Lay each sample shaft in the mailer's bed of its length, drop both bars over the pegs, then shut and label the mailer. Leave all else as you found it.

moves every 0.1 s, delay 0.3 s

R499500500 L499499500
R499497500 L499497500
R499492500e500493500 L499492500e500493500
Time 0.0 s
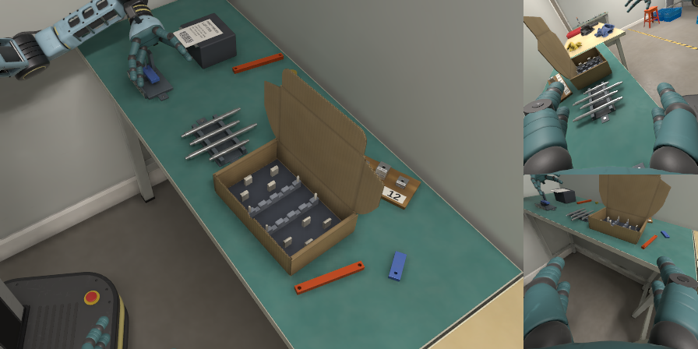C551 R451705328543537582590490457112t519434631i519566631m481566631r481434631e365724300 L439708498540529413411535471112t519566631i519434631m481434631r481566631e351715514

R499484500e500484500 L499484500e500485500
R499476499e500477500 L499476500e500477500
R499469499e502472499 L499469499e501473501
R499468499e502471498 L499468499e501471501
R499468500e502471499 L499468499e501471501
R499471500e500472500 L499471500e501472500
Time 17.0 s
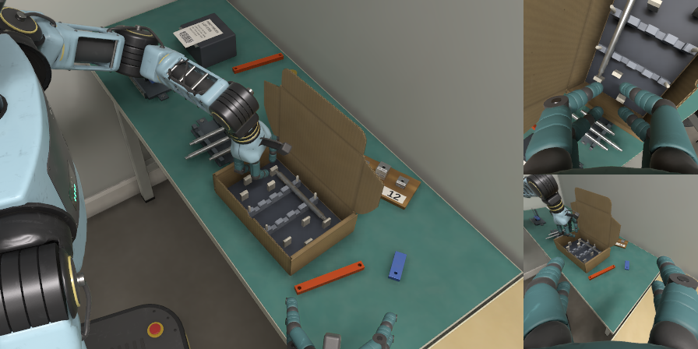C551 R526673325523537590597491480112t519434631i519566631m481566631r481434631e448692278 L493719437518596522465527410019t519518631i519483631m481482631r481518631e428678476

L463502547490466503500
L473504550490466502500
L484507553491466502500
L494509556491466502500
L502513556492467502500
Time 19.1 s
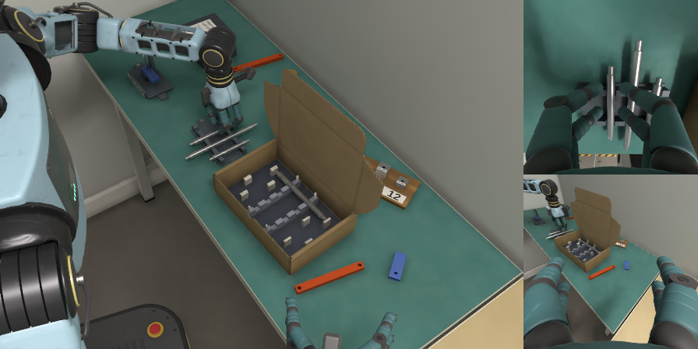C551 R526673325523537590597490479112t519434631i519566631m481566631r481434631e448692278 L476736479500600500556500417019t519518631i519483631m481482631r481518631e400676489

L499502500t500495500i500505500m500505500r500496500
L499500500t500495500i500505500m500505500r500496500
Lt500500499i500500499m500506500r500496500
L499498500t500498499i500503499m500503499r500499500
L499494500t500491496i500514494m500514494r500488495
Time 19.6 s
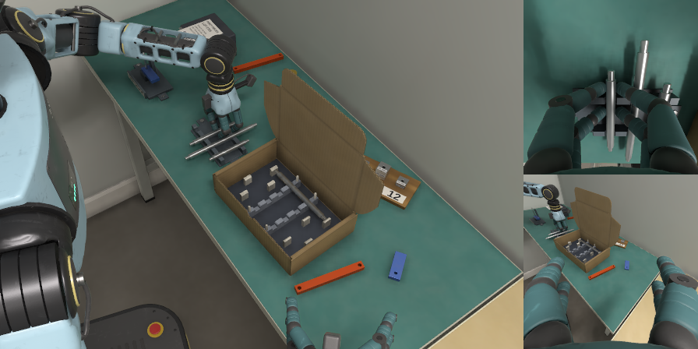C551 R526673325523537590597490479112t519434631i519566631m481566631r481434631e448692278 L476740479500600500556500417008t519512631i519488631m481487631r481513631e400677488

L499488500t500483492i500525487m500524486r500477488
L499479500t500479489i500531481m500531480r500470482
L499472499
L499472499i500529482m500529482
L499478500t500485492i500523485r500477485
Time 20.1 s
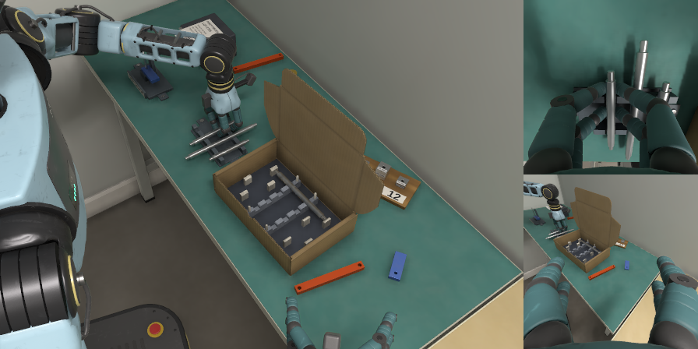C551 R526673325523538590597490479112t519434631i519566631m481566631r481434631e448692278 L476738479500600500556500417004t519510630i519490631m481490631r481511631e400676489

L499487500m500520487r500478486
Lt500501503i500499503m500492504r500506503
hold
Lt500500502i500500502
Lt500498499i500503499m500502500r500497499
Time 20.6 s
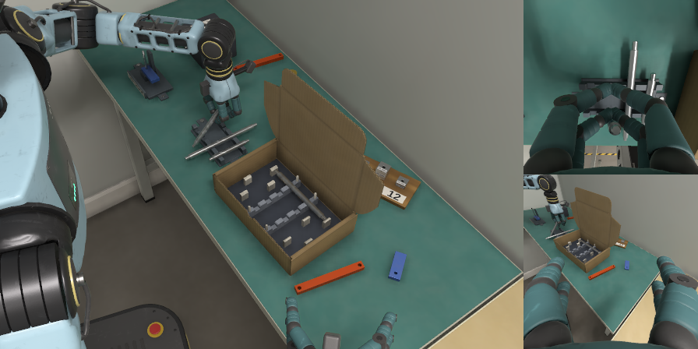C551 R526673325523537590597490479112t519434631i519566631m481566631r481434631e448692278 L476729479500600500556500417000t519506628i519495628m481498627r481506629e400674490

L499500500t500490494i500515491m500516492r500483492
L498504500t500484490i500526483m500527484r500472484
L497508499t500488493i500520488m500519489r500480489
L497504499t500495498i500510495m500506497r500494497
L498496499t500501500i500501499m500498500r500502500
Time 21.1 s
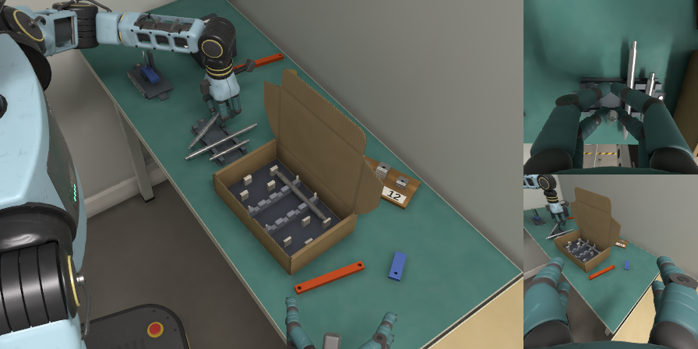C551 R526673325523537590597490479112t519434631i519566631m481566631r481434631e448692278 L476729479500600500556500417000t519506630i519495630m481496629r481505629e400674490

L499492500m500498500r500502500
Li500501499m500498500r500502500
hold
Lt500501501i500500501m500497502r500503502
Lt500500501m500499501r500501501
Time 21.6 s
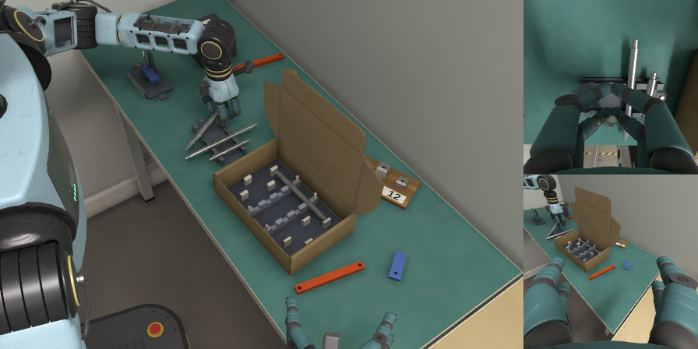C551 R526673325523537590597490479112t519434631i519566631m481566631r481434631e448692278 L475729478500600500556500417000t519507630i519494630m481494629r481507629e400673490

Lt500499501i500501501m500500501r500500501
Lt500497500m500500501r500500501
L499500500t500495497i500510495m500509496r500491496
L502504501t500488492i500521487m500520488r500480488
L505508503t500487492i500523485m500522486r500477486
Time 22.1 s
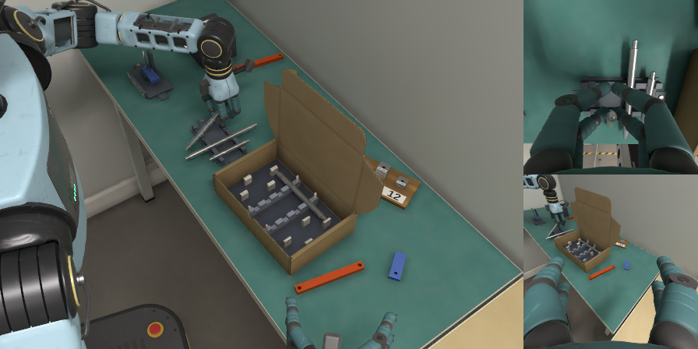C551 R526673325523537590597490479112t519434631i519566631m481566631r481434631e448692278 L475729479500600500556500417000t519507631i519493632m481491631r481510631e400673490

L509511506t500494497i500512493m500509495r500491495
L512512508t500501500i500501499m500497501r500503501
L514511509t500502500i500500499m500496501r500504501
L515509510
L512509508i500501499m500498500
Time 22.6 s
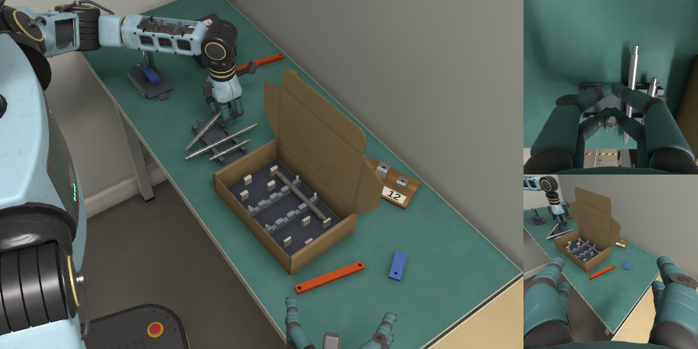C551 R526673325523538590597490479112t519434631i519566631m481566631r481434631e448692278 L478732480500600500556500417000t519507629i519495630m481496629r481505629e402675489

L509510507t500496498i500506497m500505497r500495497
L505512504t500489495i500517491m500517491r500483491
L502512502t500482490i500526482m500527483r500473483
L500512500t500489494i500518489m500516491r500484491
L499511499t500493497i500512493m500509495r500491495
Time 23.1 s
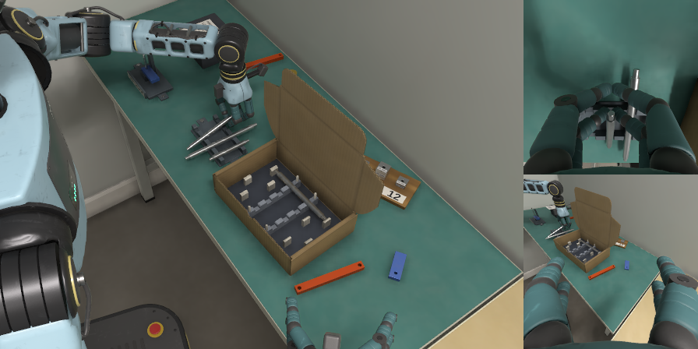C551 R526673325523538590597490479112t519434631i519566631m481566631r481434631e448692278 L483737484500600500556500417000t519507629i519495629m481495628r481506628e407677487

L498508500t500499499i500505496m500502498r500498498
Lt500508502i500492501m500490502r500509502
L499500500t500514502i500484502m500482503r500517503
Lt500513502i500483503m500483503r500517503
Li500488502r500512502
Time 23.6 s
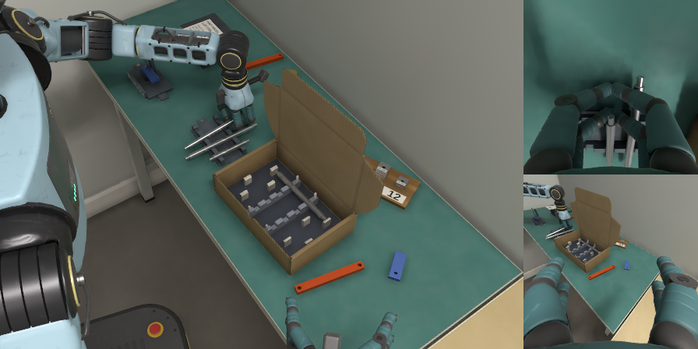C551 R526673325523537590597490479112t519434631i519566631m481566631r481434631e448692278 L483741484500600500556500417000t519509629i519495628m481494628r481506628e407678486

Li500495501m500496501r500508502
Lt500501500i500505499m500503499r500501500
Lt500492497i500517494m500515495r500489496
Lt500485494i500527488m500526489r500478490
L500498498t500484492i500527485m500527486r500475487
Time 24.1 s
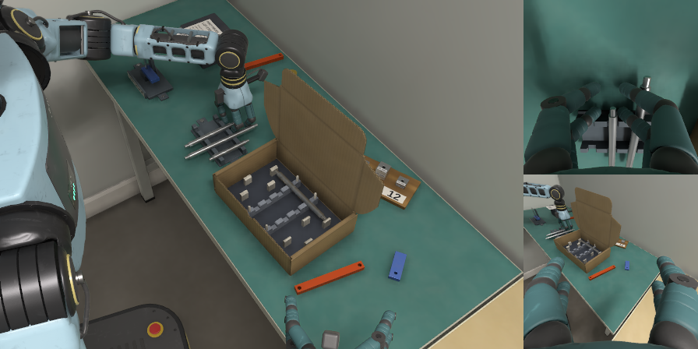C551 R526673326523538590597490480112t519434631i519566631m481566631r481434631e448692278 L483741484500600500556500417021t519518630i519480631m481479631r481517630e407678486

L499490500t500508504i500488505m500492504r500509504
L498482500t500510505i500484507m500490505r500511505
L492476496i500485506m500489505r500512505
L486475491m500494502r500507502
L482479488t500501500m500499500r500501500
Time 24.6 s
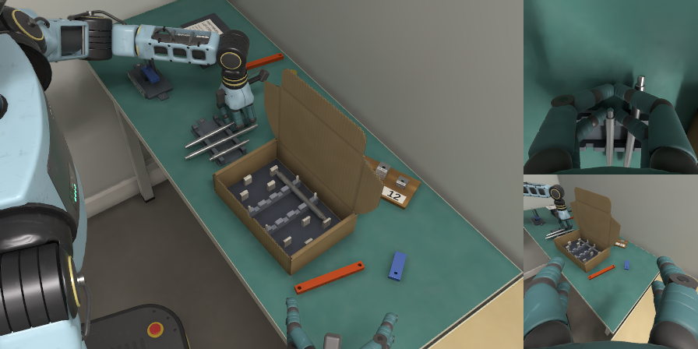C551 R526673325523537590597490479112t519434631i519566631m481566631r481434631e448692278 L483738484500600500556500417009t519515630i519490629m481486630r481514630e407678486

L481485488i500499500m500502499r500498499
L486493491
L492497495
hold
Lr500499500
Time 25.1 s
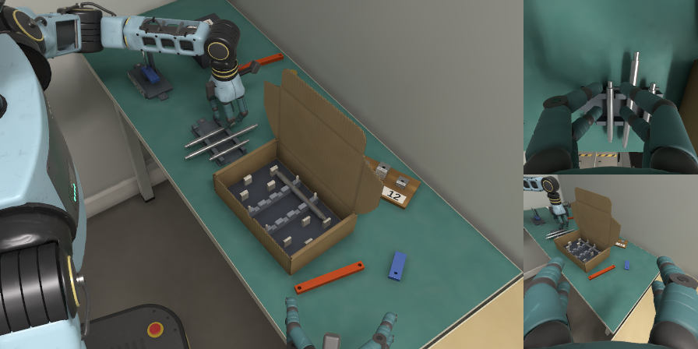C551 R526673325523537590597490479112t519434631i519566631m481566631r481434631e448692278 L477731479500600500556500417020t519518631i519482631m481481631r481519631e401675489

hold
hold
L497504499
L495510499500499500500
L494516498
L494519498
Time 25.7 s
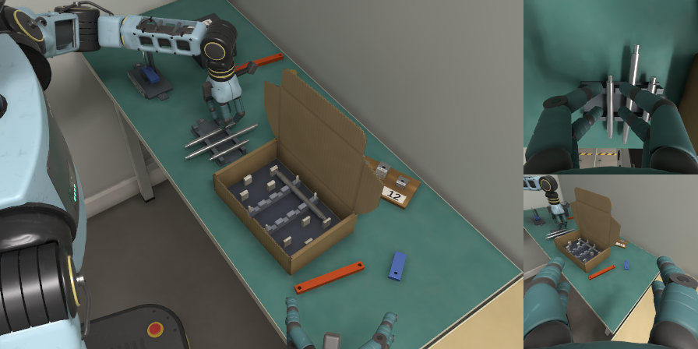C551 R526673325523537590597490479112t519434631i519566631m481566631r481434631e448692278 L477731479500600500556500417020t519518631i519482631m481482631r481518631e401675489

L496519498
L497516499t500495500i500505500m500505500r500495500
L499511500
L499506500t500495500m500505500r500495500
Lt500495500i500505500m500505500r500495500
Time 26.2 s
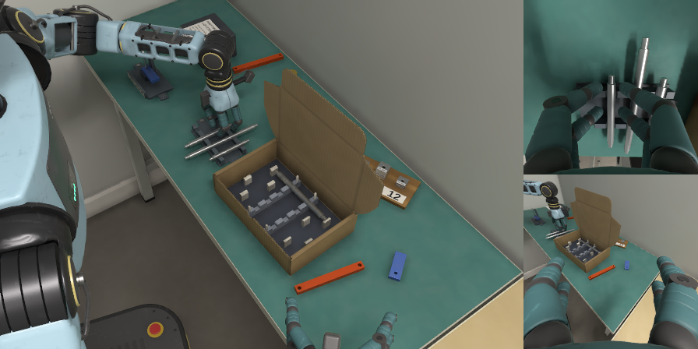C551 R526673325523537590597490479112t519434631i519566631m481566631r481434631e448692278 L475738478500600500557500418019t519517631i519483631m481482631r481517631e399677488

Lt500495500i500505500m500505500r500495500
L499499500t500501500i500502500m500501500r500497500
L499498500t500493497i500511495m500512495r500489495
L499494500t500485492i500523487m500523487r500478487
L499488500t500479489i500530482m500531481r500470481e501494504
L499479500e501491506
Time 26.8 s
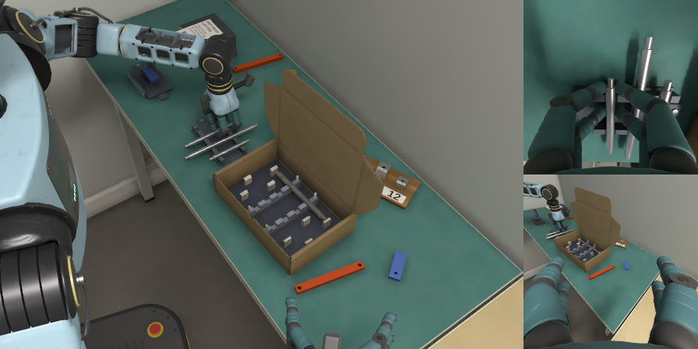C551 R526673325523537590597490479112t519434631i519566631m481566631r481434631e448692278 L475739478500600500557500418009t519513632i519487632m481487632r481512632e399677488

L499473500
L499472500t500482491r500472483
L499477500
L499486500
hold
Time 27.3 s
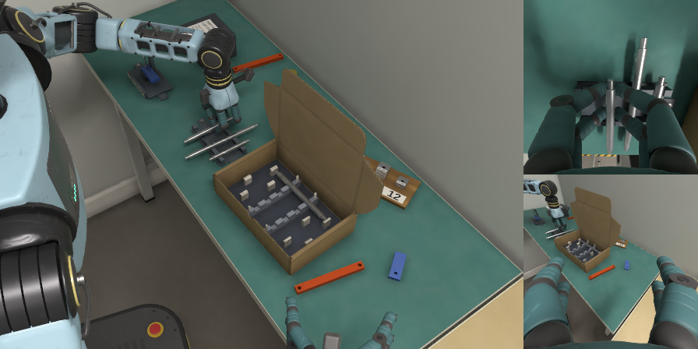C551 R526673325523537590597490479112t519434631i519566631m481566631r481434631e448692278 L475733478500600500557500418004t519510630i519490630m481489631r481510630e399674490

L499497500
hold
hold
L499492499
L498485497499501501500
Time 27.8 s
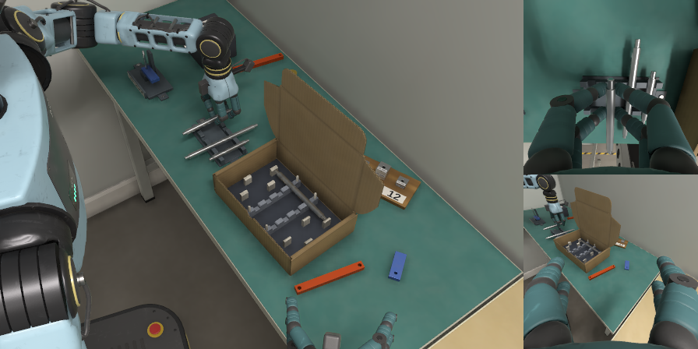C551 R526673325523537590597490479112t519434631i519566631m481566631r481434631e448692278 L475728478500600500557500418004t519510630i519490630m481489631r481510630e399673490

L496479485499507501500
L493479471498514501500
L490483455497522501500
L488487444496527501500
L488490438495530501500
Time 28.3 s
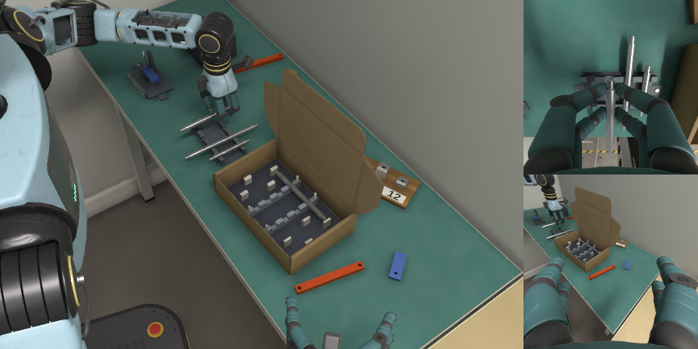C551 R526673325523538590597490479112t519434631i519566631m481566631r481434631e448692278 L474723475499600499551500414004t519510630i519490630m481489631r481510630e400672491

L489491436495531501500
L493493437494531502500
L498494438494532502500e531512484
L507496441493532502500e539506484
L515497444492532502500e545502482
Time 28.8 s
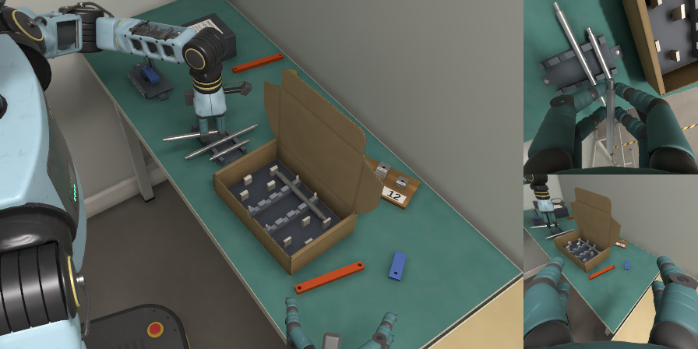C551 R526673325523538590597490479112t519434631i519566631m481566631r481434631e448692278 L470719450497600494513495401004t519510630i519490630m481489631r481510630e405677488

L525499448492531503500e551496479
L533501451491531503500e554495473
L542503455491530503500
L548504458491530503500
L552505461491529503500
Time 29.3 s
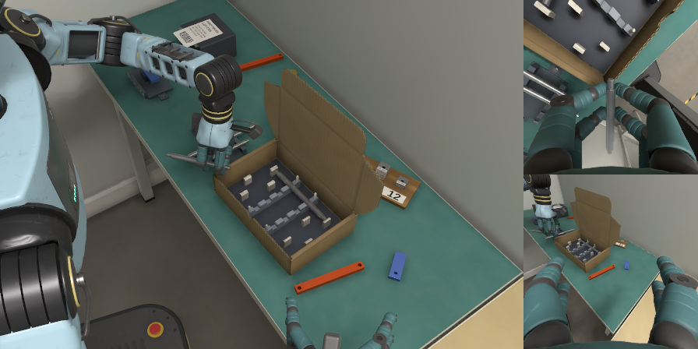C551 R526673325523538590597490479112t519434631i519566631m481566631r481434631e448692278 L477718427489599487468484406004t519510630i519490630m481489631r481510630e424678480

L553505463491528503500
L550506466491526502500
L544507471493522502500
L530511480495515501500
L516514489497509500500
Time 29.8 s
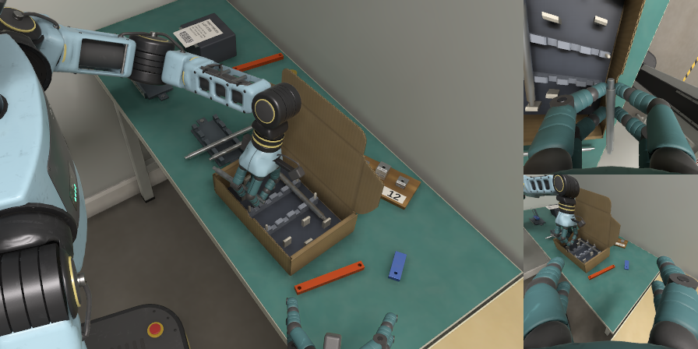C551 R526674325523538590597490479112t519434631i519566631m481566631r481434631e448692278 L499721411477596482435471430004t519510630i519490630m481489631r481510630e446674460

L506511497
hold
hold
L499500500
Lt500483491m500529481
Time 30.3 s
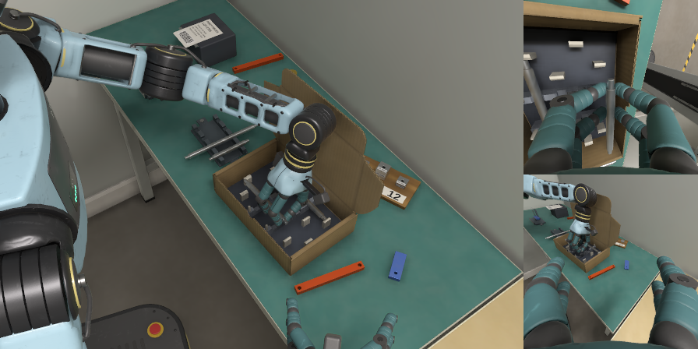C551 R526673325523537590597490479112t519434631i519566631m481566631r481434631e448692278 L507725405473594481426467442004t519510630i519490630m481489631r481510630e452671449

hold
L498503501
L498509501501500500500
L497517501
L497524501502500500500
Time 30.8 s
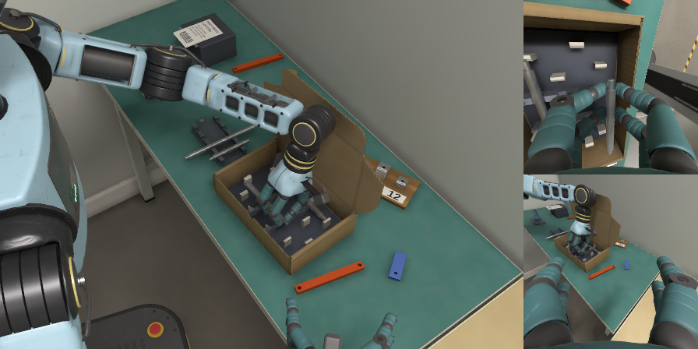C551 R526674325523537590597491479112t519434631i519566631m481566631r481434631e448692278 L507725405473594481426467442004t519510630i519490630m481490630r481510630e452671449

L497526501
L498522501501501500500
L498518501
L498515501
L498511501
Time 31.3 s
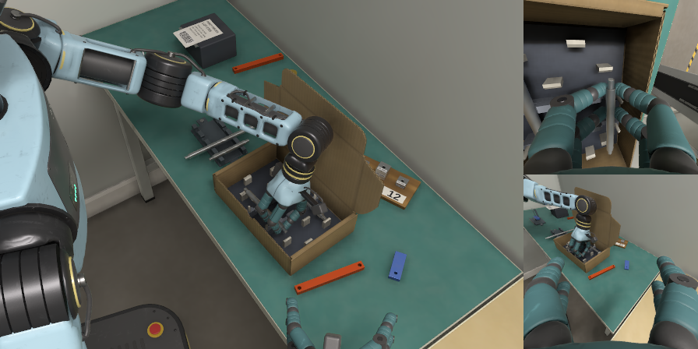C551 R526674325523537590597491479112t519434631i519566631m481566631r481434631e448692278 L506734405473595483426468441004t519510630i519490630m481490630r481510630e452674447

L499506501
hold
hold
hold
Lt500487494i500522488m500523487r500478487
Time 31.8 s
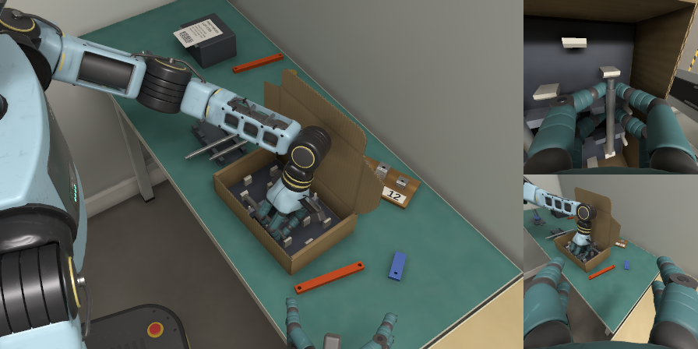C551 R526673325523537590597490479112t519434631i519566631m481566631r481434631e448692278 L506739406473595483425468442004t519510630i519490630m481490630r481510630e451674445

L499498500t500496499i500508497m500508497r500492497
Lt500501500i500499500m500499500r500501500
Lt500503500i500497500m500497500r500503500
Lt500503500i500496500m500497500r500503500
hold
Lt500501500
Lm500498500
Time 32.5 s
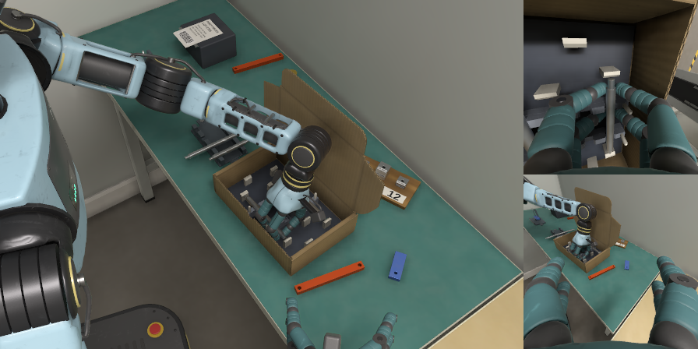C551 R526673325523537590597490479112t519434631i519566631m481566631r481434631e448692278 L506739406473595483426468441009t519513630i519488630m481487631r481513631e451674445

hold
Li500498500m500499499
Lt500503500i500495500m500495499r500504500
Lt500504501i500493501m500494500r500505500
Li500493501m500494500
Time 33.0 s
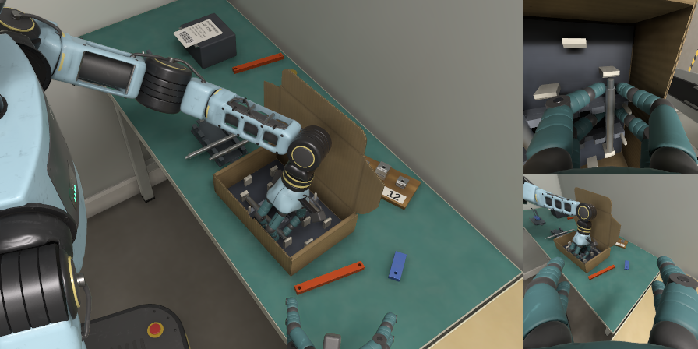C551 R526673325523537590597490479112t519434631i519566631m481566631r481434631e448692278 L506739405473595483425468441012t519514630i519486630m481485631r481514631e451674445

Lt500503500i500493501m500495501
Lt500502500i500493501m500496501
Lt500502500i500493502
hold
Lt500502500m500498501
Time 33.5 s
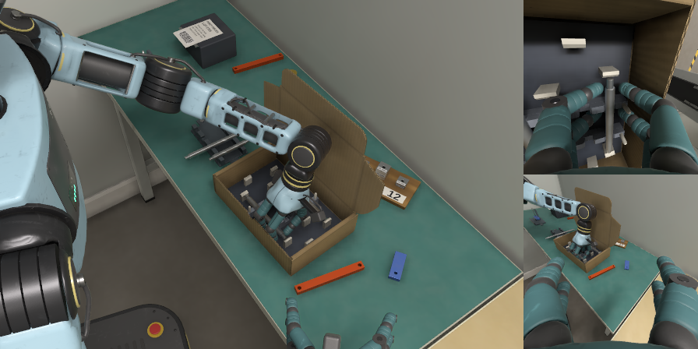C551 R526673325523537590597490479112t519434631i519566631m481566631r481434631e448692278 L506738405473595483425468442020t519518631i519482630m481480630r481519631e452674445

Lt500502500i500493502
Lt500502500m500498501
L498500501t500502501i500493502m500499501
L498493501
L498484501i500493503m500499501
L498468502m500501500
L496455505500502499500i500502500r500501500e503487517
L489457516499511497500t500499499i500505498
L482467529499520495500i500505498
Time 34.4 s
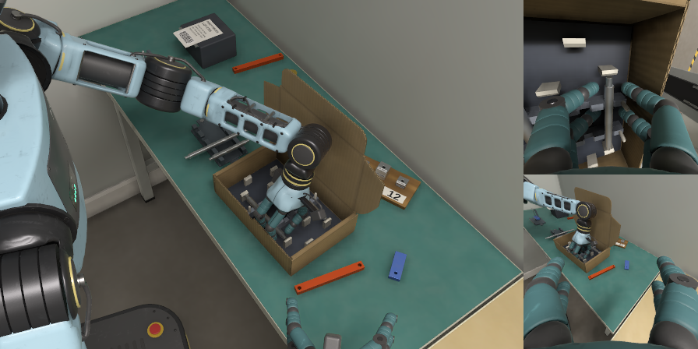C551 R526674325523537590597491479112t519434631i519566631m481566631r481434631e448692278 L506735406473595483425468442029t519521631i519475632m481479632r481519631e452674447

L476481540498527493500t500499500
L474490545498530492500
L473496545498531492500
L473499543498532492500
L474500541498532492500
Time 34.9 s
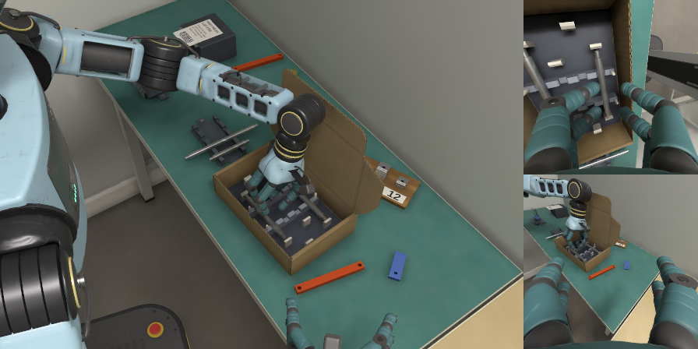C551 R526673325523537590597491479112t519434631i519566631m481566631r481434631e448692278 L501721415477596487413473460024t519520631i519479631m481480631r481520631e446671462

L475501539498532492500
L475501537498532492500
L476501535498532492500
L477502533498532492500e467489530
L478502531498532492500
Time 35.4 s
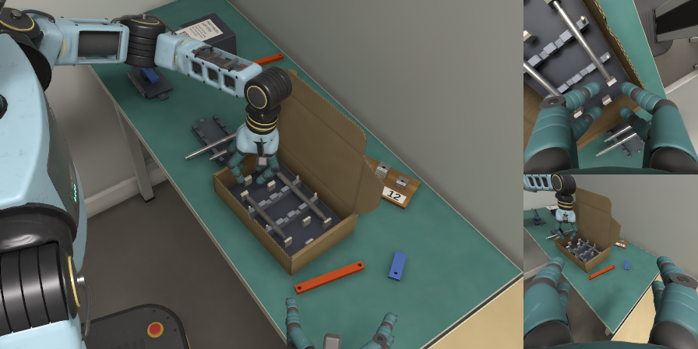C551 R526673325523537590597491479112t519434631i519566631m481566631r481434631e448692278 L491721432485599493401485503024t519520631i519479631m481480631r481520631e433671478

L479502530498532492500
L479502528498532492500
L479503528498531492500
L480504527498531492500
L481510526498529492500
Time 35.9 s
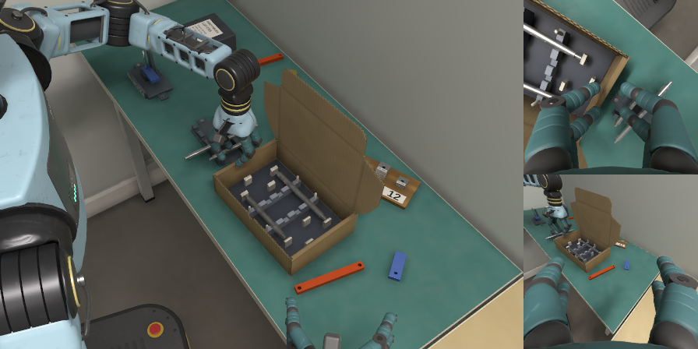C551 R526673325523537590597491480112t519434631i519566631m481566631r481434631e448692278 L482722445495600495412498548024t519520631i519479631m481480631r481520631e418666489

L483516523498526493500
L488521516499518495500
L493521508
L497515503
hold
